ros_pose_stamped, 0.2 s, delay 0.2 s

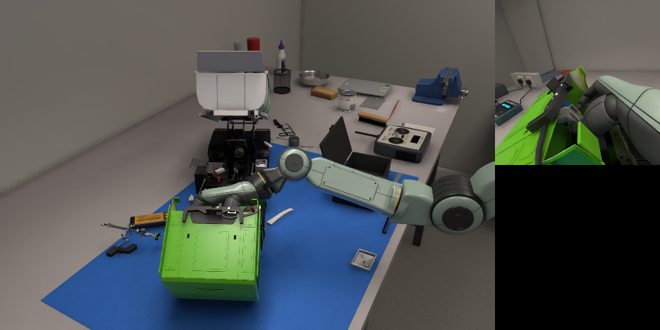R 864 -267 119, 51 52 -69, 80 -57 17, 13, tips 20 36 149, 20 85 150, 8 53 77, -14 51 68. Camera 939 462 720, -21 -84 -49, -97 25 -2
pose: {position: {x: 0.8640, y: -0.2668, z: 0.1193}, orientation: {x: -0.800, y: -0.450, z: -0.382, w: 0.107}}
gripper: {position: 0.0135}
thumb: {thumb_x: 0.0201, thumb_y: 0.0365, thumb_z: 0.1487}
index: {index_x: 0.0200, index_y: 0.0848, index_z: 0.1501}
middle: {middle_x: 0.0084, middle_y: 0.0534, middle_z: 0.0766}
ring: {ring_x: -0.0136, ring_y: 0.0512, ring_z: 0.0678}

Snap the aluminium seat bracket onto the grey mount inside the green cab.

pose: {position: {x: 0.8638, y: -0.2688, z: 0.1202}, orientation: {x: -0.798, y: -0.454, z: -0.382, w: 0.109}}
gripper: {position: 0.0000}
thumb: {thumb_x: 0.0210, thumb_y: 0.0523, thumb_z: 0.1444}
index: {index_x: 0.0221, index_y: 0.0693, index_z: 0.1469}
middle: {middle_x: 0.0084, middle_y: 0.0534, middle_z: 0.0765}
ring: {ring_x: -0.0135, ring_y: 0.0508, ring_z: 0.0685}
